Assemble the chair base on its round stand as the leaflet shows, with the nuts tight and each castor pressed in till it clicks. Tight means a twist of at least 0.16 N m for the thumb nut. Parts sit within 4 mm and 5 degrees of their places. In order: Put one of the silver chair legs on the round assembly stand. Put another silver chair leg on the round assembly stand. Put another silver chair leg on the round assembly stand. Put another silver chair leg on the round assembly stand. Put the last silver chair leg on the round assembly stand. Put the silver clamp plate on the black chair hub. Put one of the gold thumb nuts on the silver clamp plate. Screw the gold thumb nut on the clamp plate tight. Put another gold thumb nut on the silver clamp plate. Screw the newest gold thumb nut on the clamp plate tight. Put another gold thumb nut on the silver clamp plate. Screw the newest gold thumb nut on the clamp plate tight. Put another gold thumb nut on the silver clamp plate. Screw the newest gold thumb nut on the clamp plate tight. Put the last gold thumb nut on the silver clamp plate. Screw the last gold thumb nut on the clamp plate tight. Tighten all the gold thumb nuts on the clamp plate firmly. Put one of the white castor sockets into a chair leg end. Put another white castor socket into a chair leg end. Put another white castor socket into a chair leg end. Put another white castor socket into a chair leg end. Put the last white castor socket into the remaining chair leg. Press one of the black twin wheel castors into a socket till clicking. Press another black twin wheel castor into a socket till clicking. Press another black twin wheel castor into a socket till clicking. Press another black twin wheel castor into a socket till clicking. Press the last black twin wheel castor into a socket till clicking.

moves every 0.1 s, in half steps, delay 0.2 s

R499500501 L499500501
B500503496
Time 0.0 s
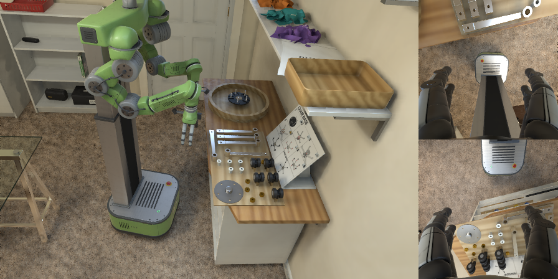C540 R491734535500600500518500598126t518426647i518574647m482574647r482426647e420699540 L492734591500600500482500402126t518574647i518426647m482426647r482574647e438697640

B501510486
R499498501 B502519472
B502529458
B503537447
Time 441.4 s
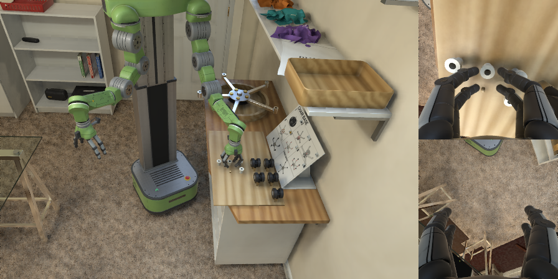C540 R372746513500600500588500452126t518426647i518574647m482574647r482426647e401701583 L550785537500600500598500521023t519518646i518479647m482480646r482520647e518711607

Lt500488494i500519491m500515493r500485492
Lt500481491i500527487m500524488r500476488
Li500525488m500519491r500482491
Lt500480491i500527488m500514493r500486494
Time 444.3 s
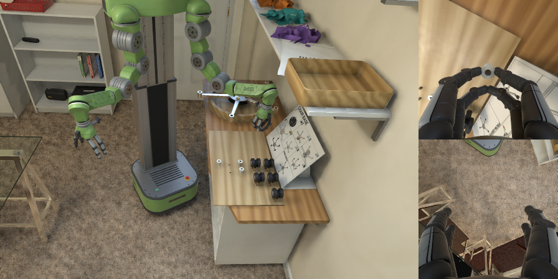C540 R373746514500600500588500452126t518426647i518574647m482574647r482426647e401701583 L600764598499600499590501544018t519516646i518482646m482494642r482505642e535713635

L570486600501490499500
L568486600501490499500
L565486602501490499500
L563486604501490499500
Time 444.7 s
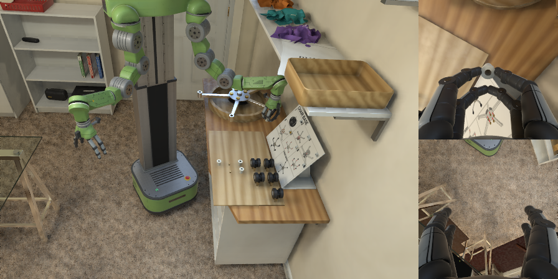C540 R373746514500600500588500452126t518426647i518574647m482574647r482426647e401701583 L616761620499600499586501551018t519516646i518482646m482494642r482505642e544709642

L561488604501490499500
L558490601501490499500
L551494591501492499500
L536508566501494499500
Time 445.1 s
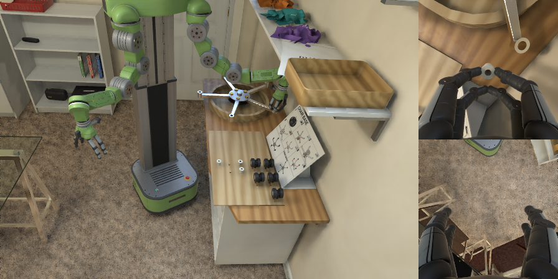C540 R373746514500600500588500452126t518426647i518574647m482574647r482426647e401701583 L630759642499600500582501557018t519516646i518482646m482494642r482505642e555702651

L520520539
L509514520500498497500
L501504504
hold
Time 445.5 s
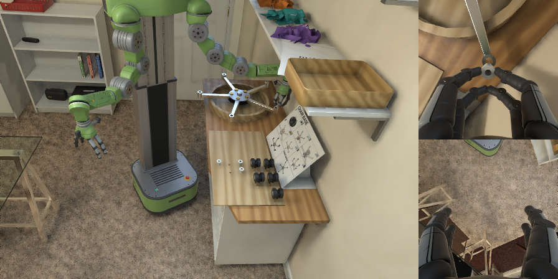C540 R373746514500600500588500452126t518426647i518574647m482574647r482426647e401701583 L637761655499600500580501560018t519516646i518482646m482494642r482505642e561698655

hold
hold
hold
hold
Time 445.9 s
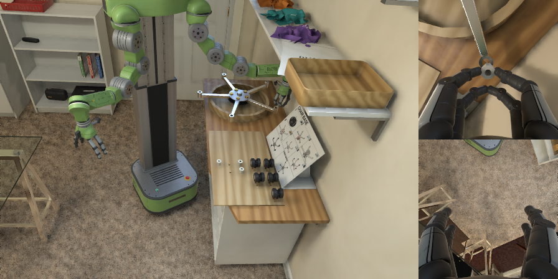C540 R373746514500600500588500452126t518426647i518574647m482574647r482426647e401701583 L637762655500600500579500561018t519516646i518482646m482494642r482505642e560698655

hold
L496496499
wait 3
L489504503
L483506503
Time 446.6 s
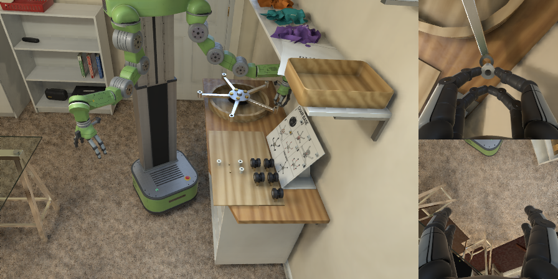C540 R373746514500600500588500452126t518426647i518574647m482574647r482426647e401701583 L637761655500600500579500561018t519516646i518482646m482494642r482505642e560698655

L486506503
hold
hold
hold
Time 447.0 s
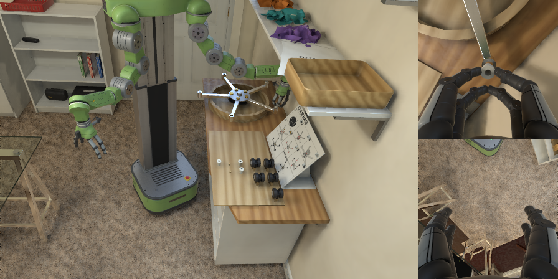C540 R373746514500600500588500452126t518426647i518574647m482574647r482426647e401701583 L635763655500600500579500561018t519516646i518482646m482494642r482505642e558700655

hold
L500498503
hold
L499496504
hold
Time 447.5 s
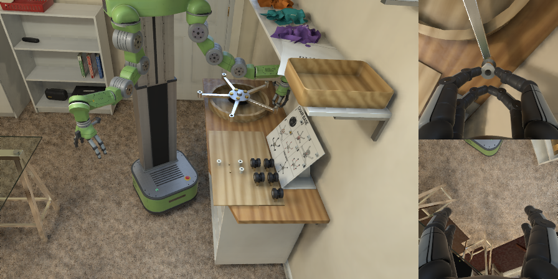C540 R373746514500600500588500452126t518426647i518574647m482574647r482426647e401701583 L636763655500600500579500561018t519516646i518482646m482494642r482505642e558700655

hold
L499498501
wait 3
L497500500
L497502500
L497504500504500499500
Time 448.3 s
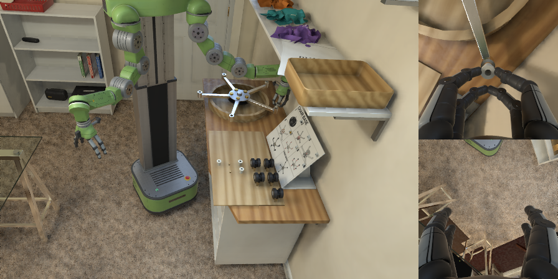C540 R373746514500600500588500452126t518426647i518574647m482574647r482426647e401701583 L636763656500600500579500561018t519516646i518482646m482494642r482505642e559700656

L497504500506500497500
L494504500501500490500
L492502503494500486500
L494498506487500496500
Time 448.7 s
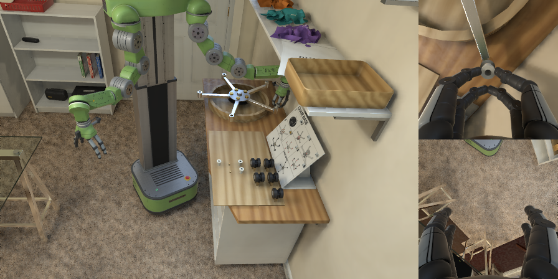C540 R373746514500600500588500452126t518426647i518574647m482574647r482426647e401701583 L636764656502600502579497561018t519516646i518482646m482494642r482505642e556702655

L500498508483502509500
L506500506492502517500
L508502500503500520500
L506502494514500514500
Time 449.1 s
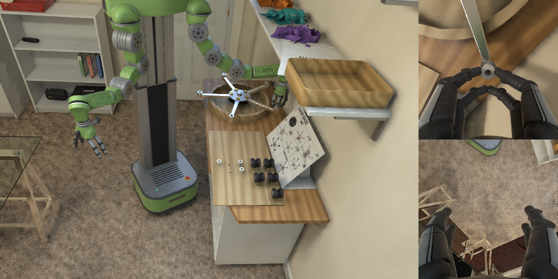C540 R373746514500600500588500452126t518426647i518574647m482574647r482426647e401701583 L635764657501600494580503560018t519516646i518482646m482494642r482505642e559700658

L500502492523500503500
L493500493518500490500
L489496497510502482500
L487496504497502483500
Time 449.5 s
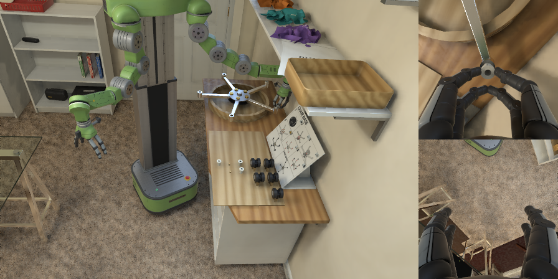C540 R373746514500600500588500452126t518426647i518574647m482574647r482426647e401701583 L636765655494600505579502561018t519516646i518482646m482494642r482505642e561697654

L493498507487500490500
L500500506487500502500
L503502503494500509500
hold
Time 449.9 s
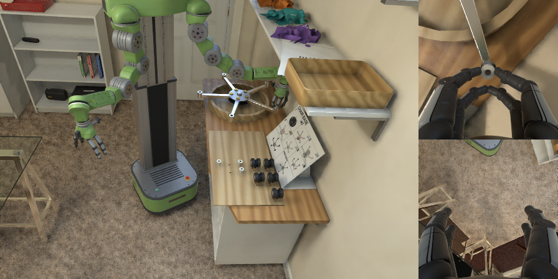C540 R372746514500600500588500452126t518426647i518574647m482574647r482426647e401701583 L635765656503600501580497560018t519516646i518482646m482494642r482505642e556702655

L499500499500500503500
L497498500
hold
L497498503
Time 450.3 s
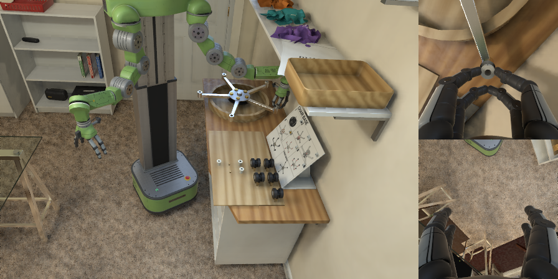C540 R373746513500600500588500452126t518426647i518574647m482574647r482426647e401701583 L636766656500600500580500560018t519516646i518482646m482494642r482505642e559700656

L497504503
L497510500
L497512500
L499510501
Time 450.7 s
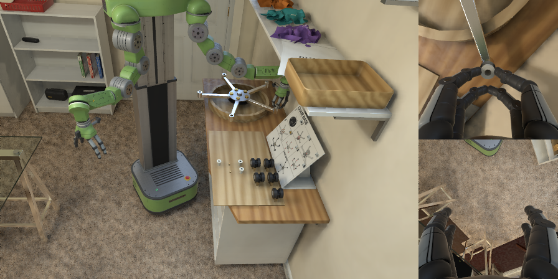C540 R373746514500600500588500452126t518426647i518574647m482574647r482426647e401701583 L635767656500600500580500560018t519516646i518482646m482494642r482505642e559700656

hold
hold
hold
Lt500486494i500521492m500511495r500490495
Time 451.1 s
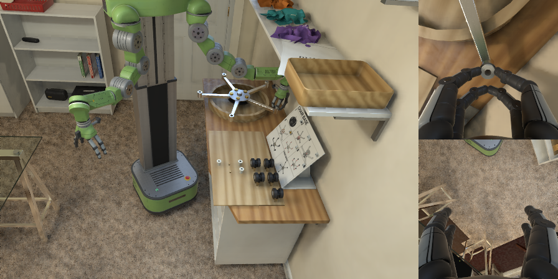C540 R373746514500600500588500452126t518426647i518574647m482574647r482426647e401701583 L636768656500600500580500560018t519516646i518482646m482494642r482505642e559700656

Lt500495499i500507498m500504499r500496499
L497496500t500501500i500499500m500499500r500501500
Lt500501500m500499500r500501500
L497496500t500502499i500499499m500498499r500502499
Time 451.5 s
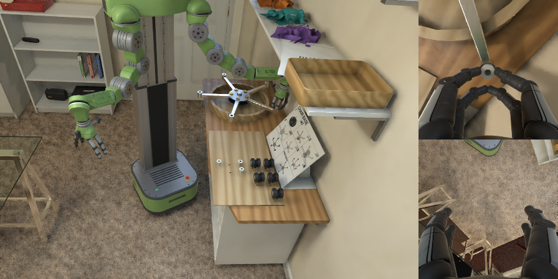C540 R373746514500600500588500452126t518426647i518574647m482574647r482426647e401701583 L636768656500600500580500560020t519517646i518481646m482494643r482506642e559701656

L497492500t500502500i500498500m500498500r500502500
L496472499t500506500i500495500m500492501r500508501
L493458490501502499500t500508500i500492500m500486503r500515503
L471468455501510499500t500506500i500495500m500486503r500515503
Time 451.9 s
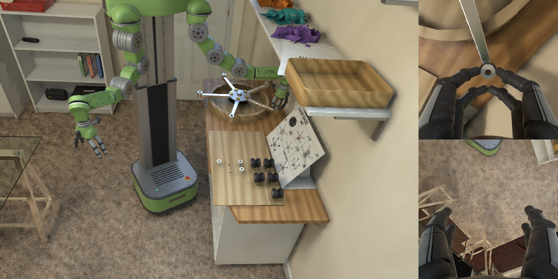C540 R373746514500600500588500452126t518426647i518574647m482574647r482426647e401701583 L635767656500600500580500560024t519519646i518479646m482491643r482508642e558701655

L447488417500520500500i500498500m500489502r500512503
L437500399499526501500m500493502
L435502395500526503500m500496501r500504501
L434504396500526503500t500500501
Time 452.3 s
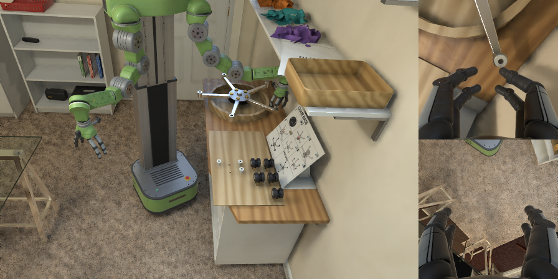C540 R373746514500600500588500452126t518426647i518574647m482574647r482426647e401701583 L628762644501600501585499552037t519526646i518473646m482477646r482524646e550706649

L431504399499528501500
L428504402499528501500
L427504403499528501500
L424504406499530501500
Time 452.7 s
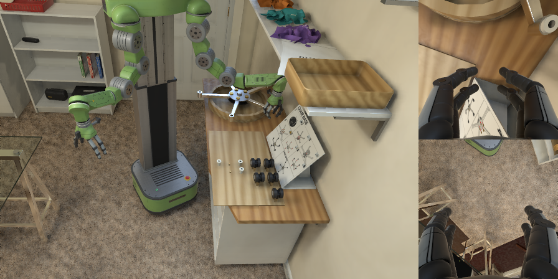C540 R373746514500600500588500452126t518426647i518574647m482574647r482426647e401701583 L612763618501600501595499531037t519526647i518474646m482474646r482526646e539712641

L421504406499530501500
L420504408499530501500
L418506412500532500500
L417506413499532501500
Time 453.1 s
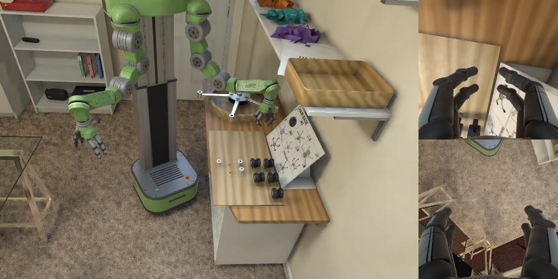C540 R373746514500600500588500452126t518426647i518574647m482574647r482426647e401701583 L597764600501600501599499512037t519526647i518474646m482474646r482526646e529715635

L416504415499532501500
L414504416499532501500
L414504416499532501500
L413504418499532501500
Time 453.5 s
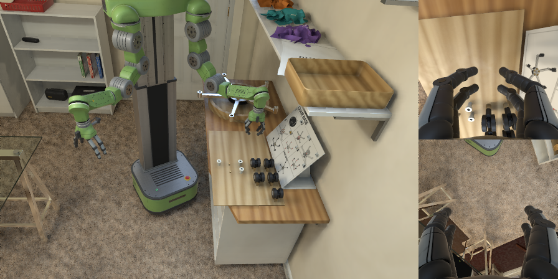C540 R373746513500600500588500452126t518426647i518574647m482574647r482426647e401701583 L577765578501600501599499484037t519526647i518474646m482474646r482526646e521716630

L411504422499532501500
L410502423499532501500
L409504425499532501500
L407504426499530501500
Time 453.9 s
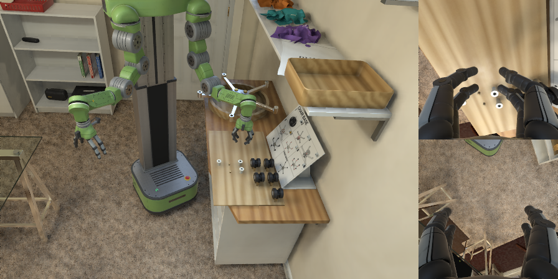C540 R373746513500600500588500452126t518426647i518574647m482574647r482426647e401701583 L560766562501600501593499463037t519526647i518474646m482474646r482526646e516716623

L407504429499530501500
L413512435499528501500
L424522443499524501500
L449532464499516501500
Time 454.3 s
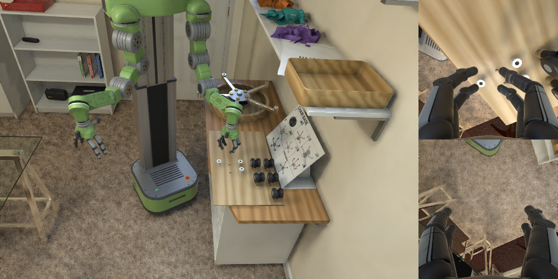C540 R372746513500600500588500452126t518426647i518574647m482574647r482426647e401701583 L539768545501600501582500443037t519526647i518474646m482474646r482526646e510714615

L476536485
L493526496499502501500
hold
L503500503497500500500
